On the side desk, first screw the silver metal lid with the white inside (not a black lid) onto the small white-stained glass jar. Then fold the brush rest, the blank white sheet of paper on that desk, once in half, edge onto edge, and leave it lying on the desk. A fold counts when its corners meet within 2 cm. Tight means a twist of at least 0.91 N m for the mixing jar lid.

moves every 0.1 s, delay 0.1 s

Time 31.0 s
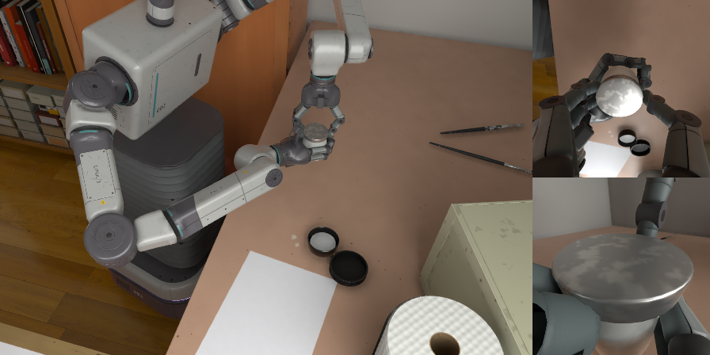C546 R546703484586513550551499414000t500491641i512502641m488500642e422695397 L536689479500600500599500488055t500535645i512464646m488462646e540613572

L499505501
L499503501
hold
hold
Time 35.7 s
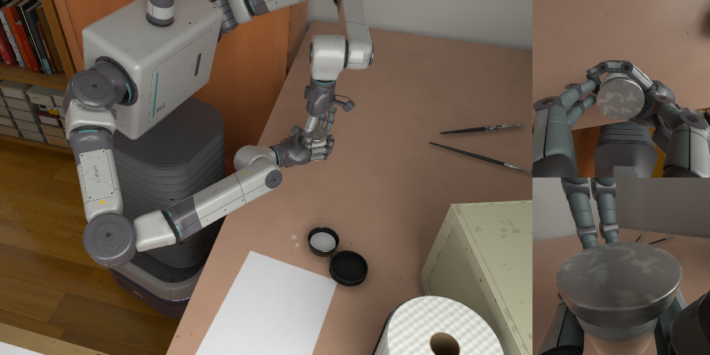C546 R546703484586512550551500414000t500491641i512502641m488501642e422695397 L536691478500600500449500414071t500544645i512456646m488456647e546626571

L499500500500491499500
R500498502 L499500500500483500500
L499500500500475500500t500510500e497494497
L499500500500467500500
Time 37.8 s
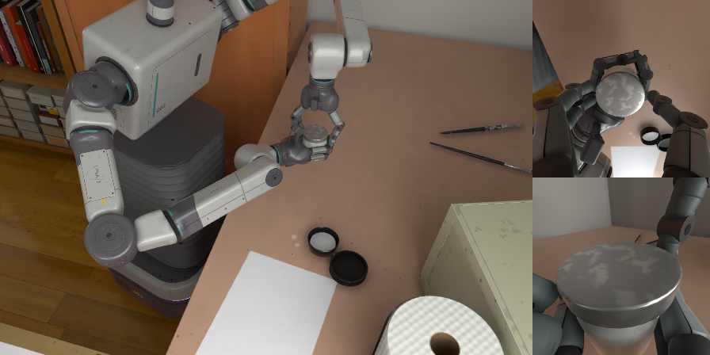C546 R546703484586513550551499414000t500491641i512502641m488501642e422695397 L536690478500600500590500457072t500545645i512456646m488456647e541615571

Li500505500
Lt500495500i500505500m500505500
Lt500495500i500505500m500505500
Lt500495500i500505500m500505500
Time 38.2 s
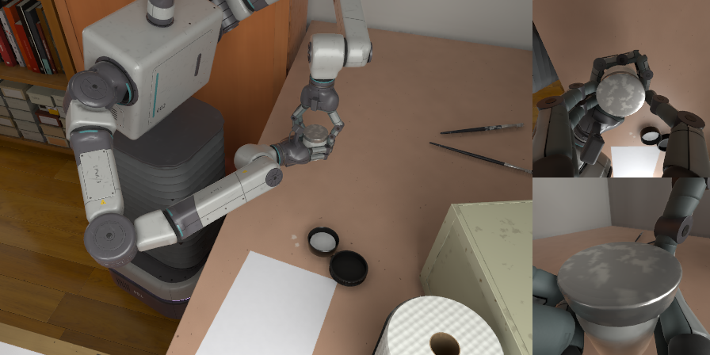C546 R546703484586513550551499414000t500491641i512502641m488501642e422695397 L536690478500600500590500457062t500540645i512462646m488461647e541615571

Lt500500501i500501500m500505500
Lt500501500m500505500
Lt500493499i500505500m500505499
Lt500478495i500515497m500513497
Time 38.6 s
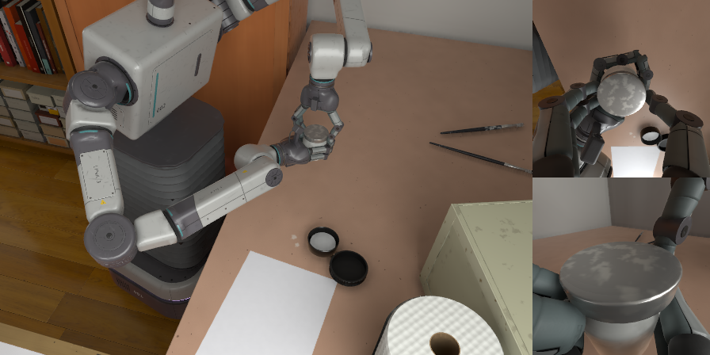C546 R546703484586513550551499414000t500491641i512502641m488501642e422695397 L536690478500600500590500457059t500540646i512463647m488465647e541615571

Lt500466489i500525494m500523494
Lt500464488i500527493m500526493
Lt500464487i500529492m500527492
hold
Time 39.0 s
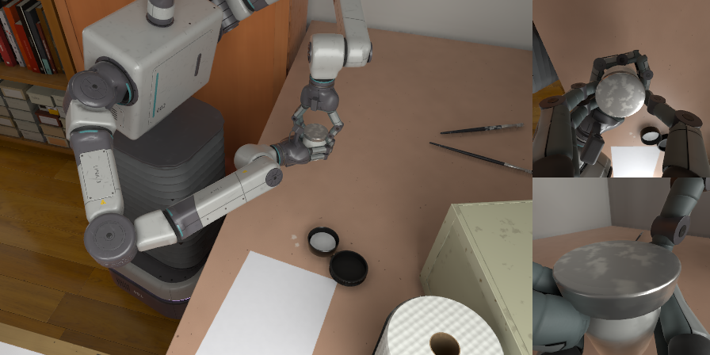C546 R546703484586513550551499414000t500491641i512502641m488501642e422695397 L536690478500600500590500457053t500535645i512465646m488467646e541615571

Lm500526493
Lt500469488i500529492m500523494
hold
L499498501500501499500
L499498501500503499500
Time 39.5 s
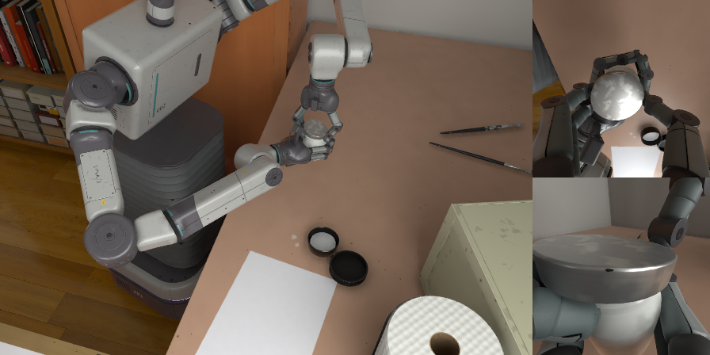C546 R546703484586513550550499414000t500491641i512502641m488501642e422695397 L536691478499600500590501457044t500530644i512467646m488472645e541615571

L500498501499507499500
L500498501499514499500
L500498501500522499500
L500499502500528499500
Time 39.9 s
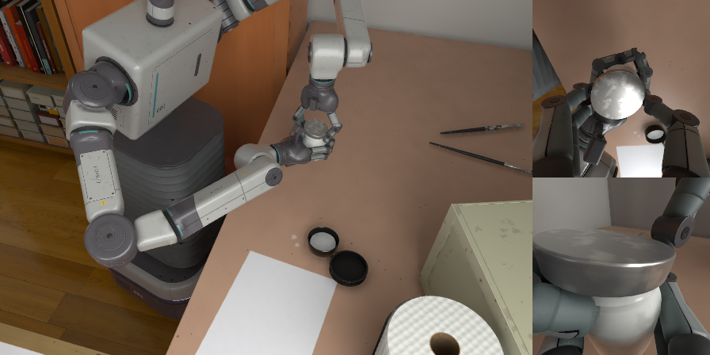C546 R546703485586513550550499414000t500491641i512502641m488501642e423695397 L535690478500600500583500444042t500529644i512467646m488474646e542616571

L500499502500532500500t500471489i500531491
L501499503500536500500e505509500
L502500503500537499500i500531490m500516495
L504500503499537499500
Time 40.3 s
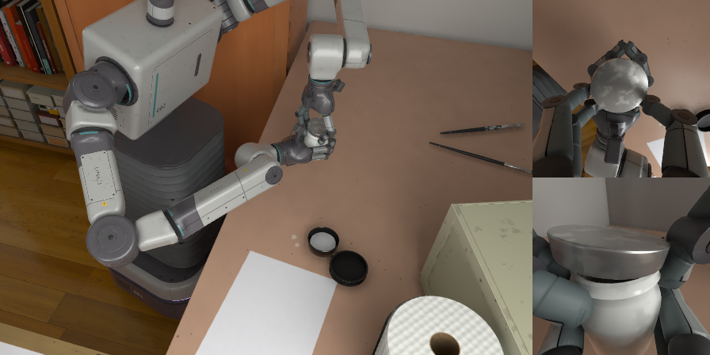C546 R547703484586514548549499413000t500490641i512501641m488500642e423697398 L535690478499600500556501417036t500526644i512467646m488479645e543619571

Ri500488494m500486492 L504500504500537499500t500471488i500536488m500514496
L506500504500534498500t500473488i500533491m500513495
L506500503500529498500m500509497e502504500
L507500502499524498500t500480490m500505498
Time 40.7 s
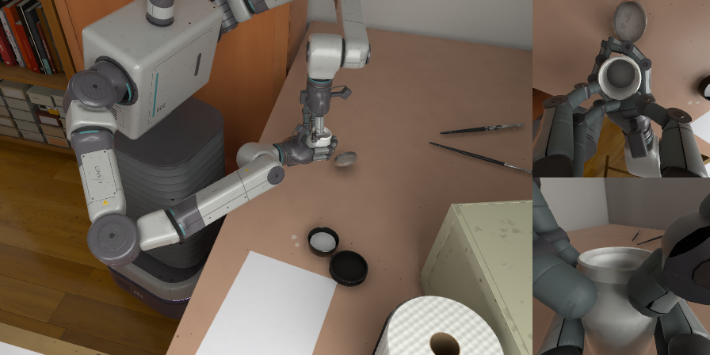C546 R548703484586515548549500413000t500491641i512502641m488499641e424696398 L534690478499600500512501401018t500516641i512469646m488494640e545622571

L508500501499520499500t500483491m500501500
L509502500499517499500t500488494
L510501499499516498500i500528490
L510501499499516498500t500491496
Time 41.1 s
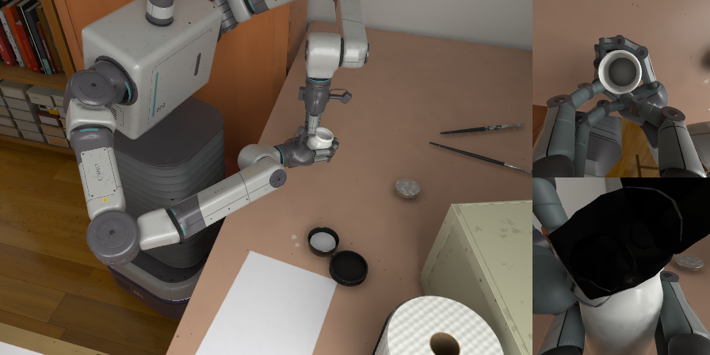C546 R548704483586516549550501413000t500492641i512504641m488499641e424693396 L533690479498600501485500401005t500506637i512472647m488497639e545623572

L509501499499516498500
L508501498498517498500t500494498
L507501498498518498500
L506502498498518497500
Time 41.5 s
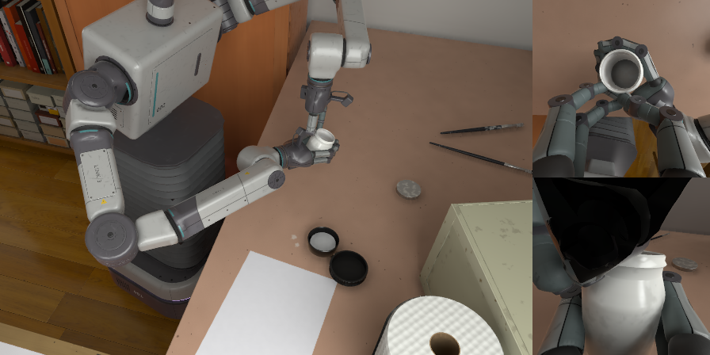C546 R548704482587514548548500412000t500493641i512507642m488500641e423695397 L534690479498600502468501405001t500503636i512475646m488496639e546624572

L506502497498516497500
L505501495498513496500i500521492m500503499
L506501494498510496500
hold
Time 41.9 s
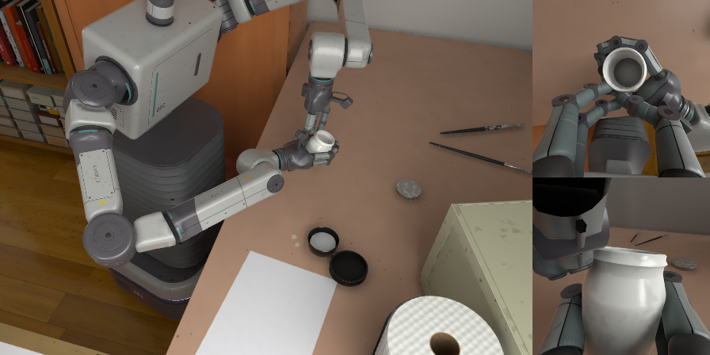C546 R548704481587512549549502413000t500493641i512508642m488500641e422695397 L534690480497600501454500411000t500501636i512481645m488495640e547626573

L506501494
Li500518493
hold
R499498501500500500500 L499499501500500500500
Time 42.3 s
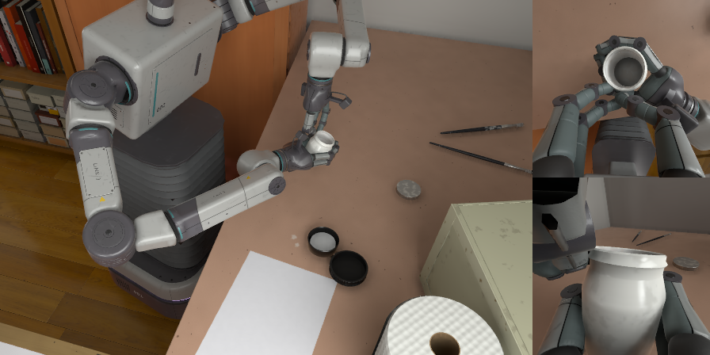C546 R548704481586512550550504414000t500493641i512507642m488500641e423691395 L534690480498600501451500413000t500501636i512482644m488495640e547625573

hold
Lt500489495i500522492m500512496
Rt500519489i500486495m500487494
hold
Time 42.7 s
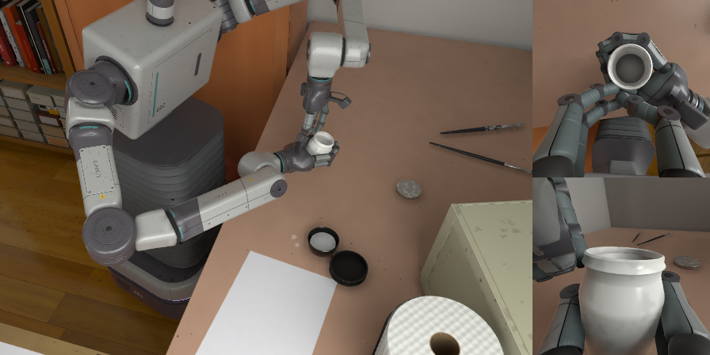C546 R548704480585512551551506414000t500492641i512505641m488500641e423689394 L533691481497600502452500412000t500500636i512490642m488495640e547626573

Lt500496498i500513495m500507498
Lt500502501i500508497m500503500
Lt500507503i500504499m500498501
Lt500512505i500499500m500494503
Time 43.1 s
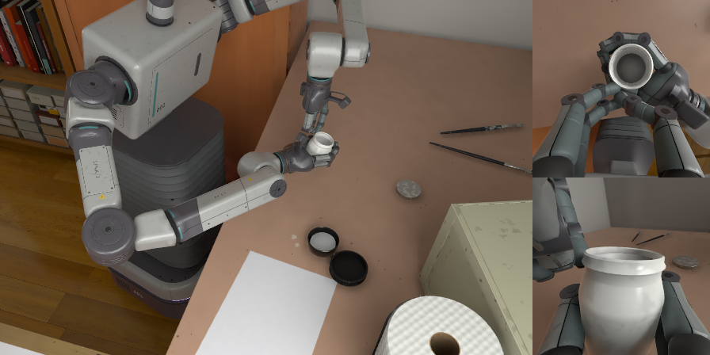C546 R548704480585512551551505414000t500492641i512505641m488500641e423689394 L533690481498600502452501412000t500500637i512491644m488496642e547626573

R498497505 Lt500516506i500495501m500489504
Lt500514505i500496501
Lt500497499i500506498m500502499
Lt500480490i500518493m500516493
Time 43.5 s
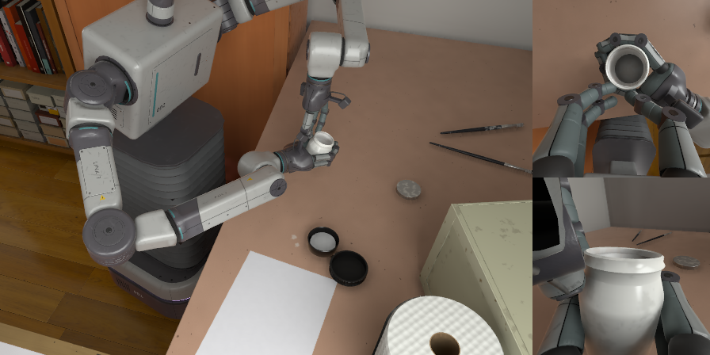C546 R548704480585512551550505414000t500492641i512505641m488500641e423690395 L533690481498600502452500413011t500514643i512486645m488487646e547626573

Lt500473485i500523490m500522489
Lt500481489i500522490
Lt500494497i500516493m500509496
Lt500502501i500510495m500503499
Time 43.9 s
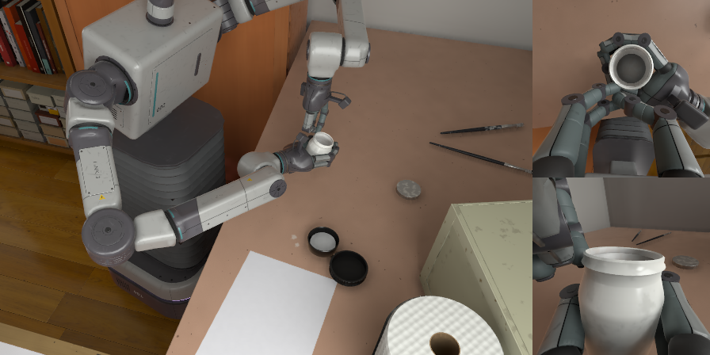C546 R548704480585512551550505414000t500492641i512505641m488500641e423689395 L534690481498600502452501412000t500497635i512491644m488497641e547626574

Lt500507504i500505498m500499501
Lt500512506i500501500m500494503
Lt500516507i500497501m500490504
Lt500515506i500497501m500490504
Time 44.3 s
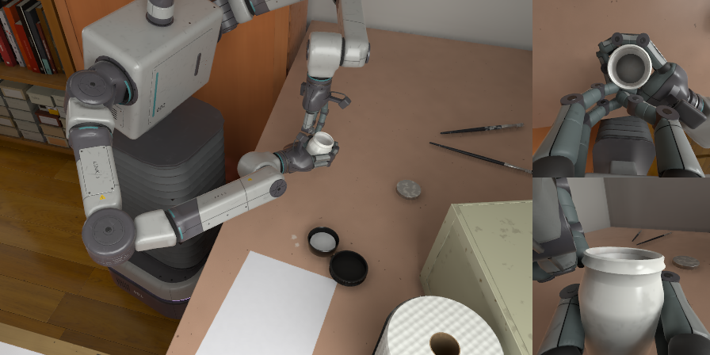C546 R548704480585512551551505414000t500492641i512505641m488500641e423689395 L533690481498600502452500412000t500507641i512488645m488492644e547626573

Lt500499499i500506497m500501499
Lt500481490i500518493m500515493
Lt500476486i500521490m500520490
Lt500494496i500509496m500504497
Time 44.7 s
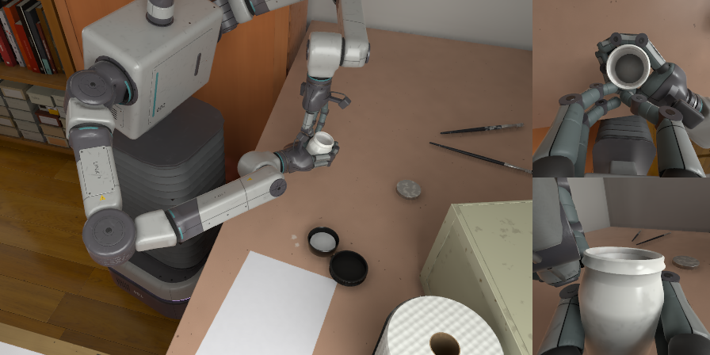C546 R548704480585512550550505414000t500492641i512505641m488500641e423690395 L533690481498600502452500412000t500503638i512489645m488496642e547626573

Lt500526508i500485502m500477505
Lt500544510i500475503m500466506
Lt500541508i500467502m500466505
Lt500531502i500472500m500475501
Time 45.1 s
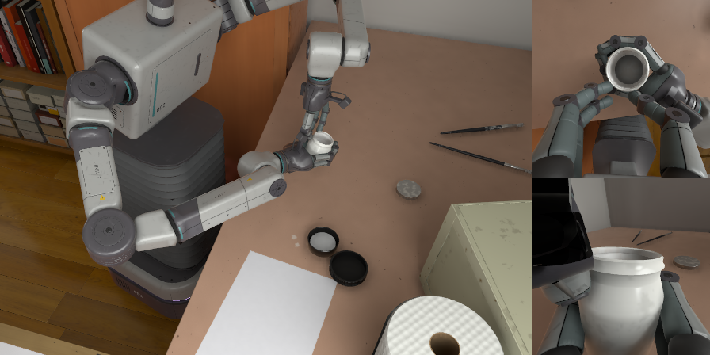C546 R548704481585511551551505414000t500492641i512504641m488499641e423690395 L534690481498600501452500413033t500525645i512475647m488474647e547626573

Lt500523499i500486499
Lt500519499m500494499
Lt500517498
L497498497i500501500
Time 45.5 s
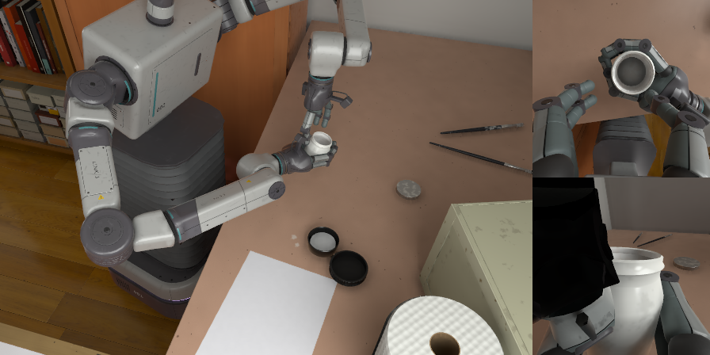C546 R547704480585509552551506414000t500492641i512504641m488499641e422689394 L534690481497600501451499413070t500543646i512456646m488457647e547626574

Lt500513498
Rt500520488i500488496
hold
hold
L496497497501496500500
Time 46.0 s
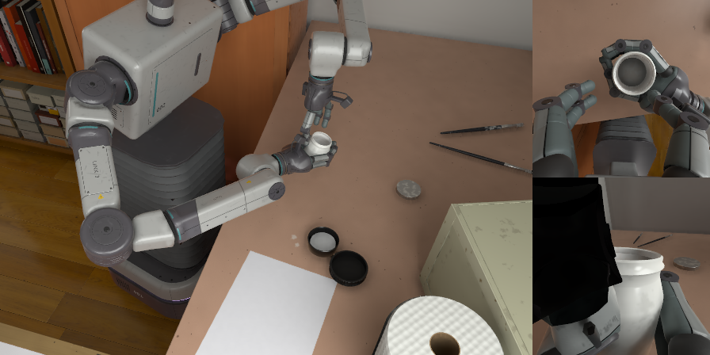C546 R547704480585509552551506414000t500492640i512504641m488499640e422688394 L535690481497600500451499413073t500546645i512456646m488457647e547626575

L497497497501491499500t500510499
L497498496501483499500
L498499496501476499500
L498499496502468499500t500507499
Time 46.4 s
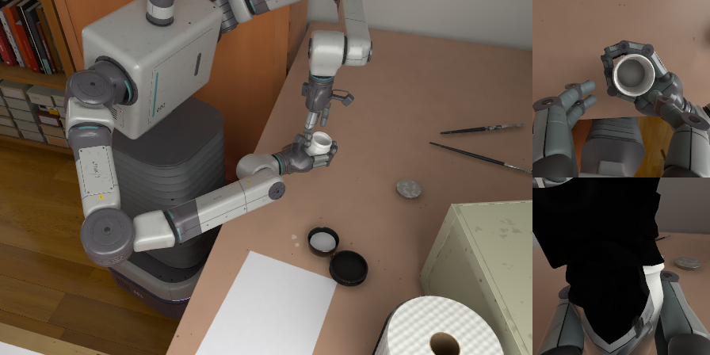C546 R547704481585509551551505414000t500492640i512504642m488499640e422690395 L534690480497600500471499404078t500552645i512456646m488457647e547625574

L500499497502463499500t500502499e495491491
L501499498502460499500t500493501
R499498501498501501500 L501499499501460500500t500491501
L501499499501460500500t500492501
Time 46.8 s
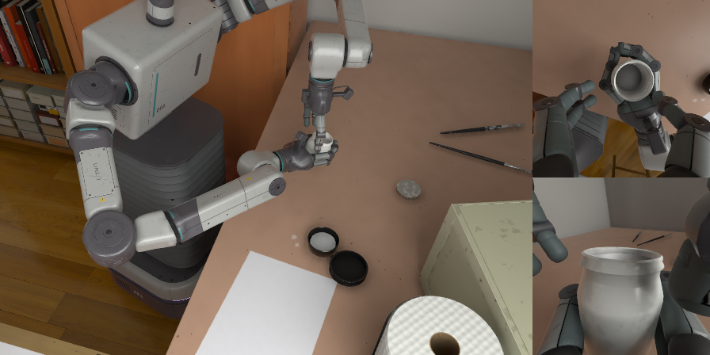C546 R548704481586512550550504414000t500492640i512504642m488499640e423692395 L535690479498600501518502402078t500551645i512456646m488457647e545622572

L501498499501461499500
L502498498501460499500t500497500e495491495
L502499499501461499500t500496500
L502498500501464500500
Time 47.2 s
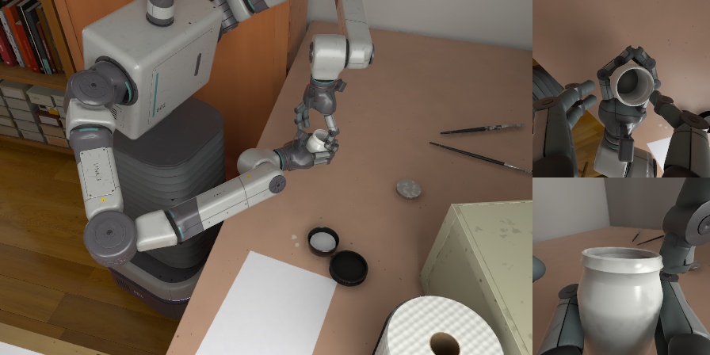C546 R548704482586513550550503413000t500491640i512504641m488499640e423692396 L535690478498600501567502426074t500547645i512456646m488457647e543619571

L502499501501470500500t500495500
L501499501500478500500
L500500502500486499500t500494500
hold
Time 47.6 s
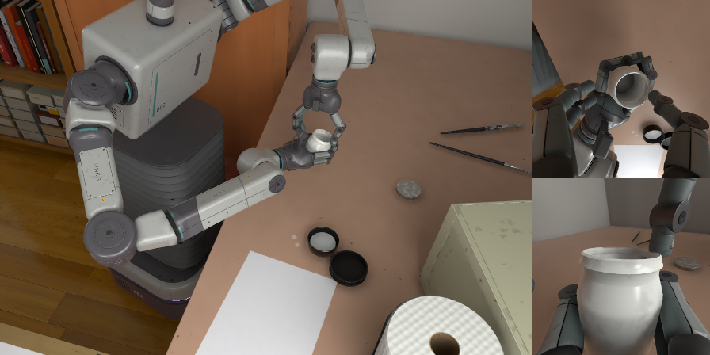C546 R548704481586513550550503413000t500491640i512504641m488498640e423693396 L536690477498600500590502457073t500547645i512456646m488457647e542617570

L498499502501498500500t500494500
hold
Lt500494500
Lt500497500i500503500m500503500
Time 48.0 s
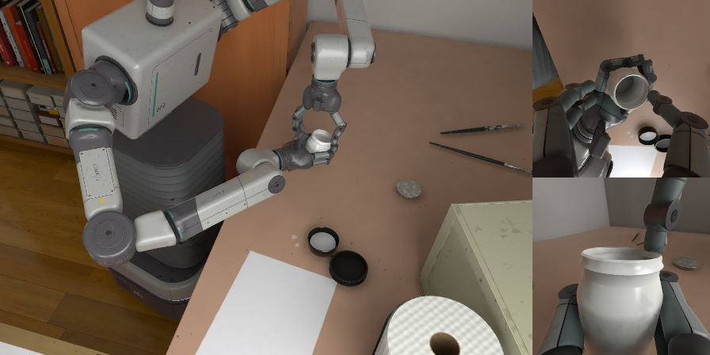C546 R548704481586513550550503413000t500491640i512504641m488498640e422693396 L536690477498600501591502459072t500546645i512456646m488457647e542616570

Lt500499500i500505500m500505500
Li500505500
Lt500499500i500505500m500505500
Ri500488495m500489495 Lt500499500i500505500m500505500
L499500502t500499500i500505500m500505500
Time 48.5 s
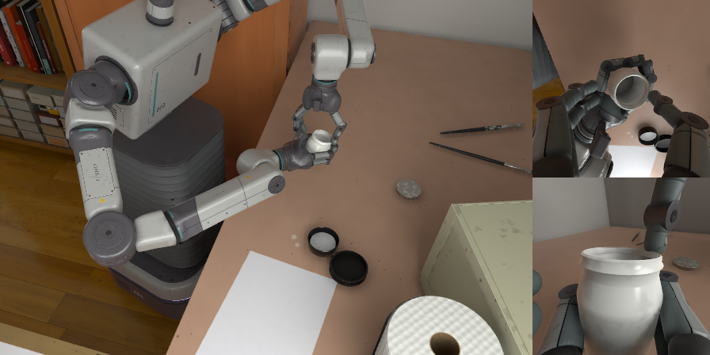C546 R548704481586513550550503413000t500491640i512504641m488498640e422693396 L536690477498600501591502459069t500547645i512461646m488461647e542616570

Lt500499500i500505500m500505500
L499500502500500500500t500499500i500505500m500505500
Li500505500m500505500
Li500505500m500505500
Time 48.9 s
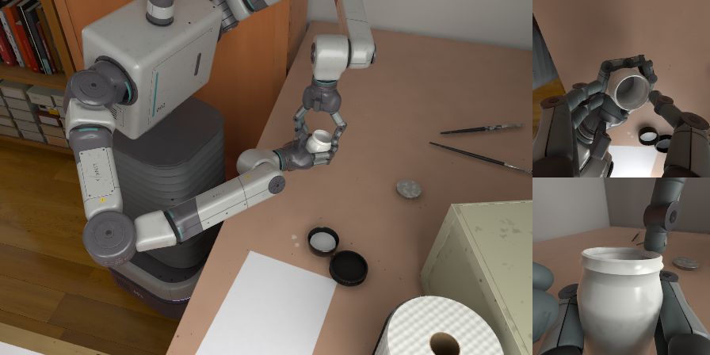C546 R548704481586513550550503413000t500491640i512503641m488499641e423692396 L536690477498600501591502459064t500548645i512466646m488467647e542616570

Li500505500m500505500
Li500505500m500506500
Li500505500m500506500
Li500505500m500506500
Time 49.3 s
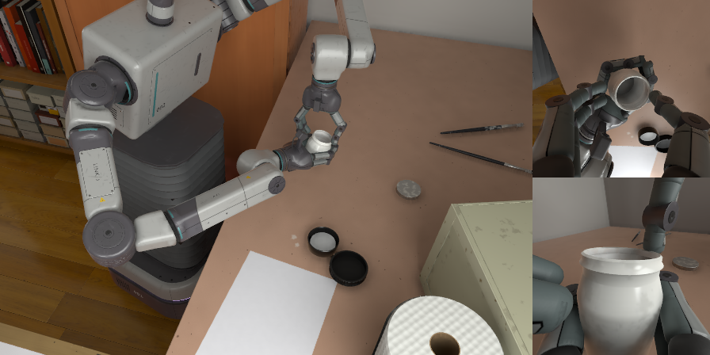C546 R548704481586513550550503413000t500491640i512503641m488499641e422692396 L536690477498600501591502459059t500548645i512472646m488473647e542616570

Li500505500m500506500
Li500505500m500506500
Li500505500m500506500
Li500505500m500506500
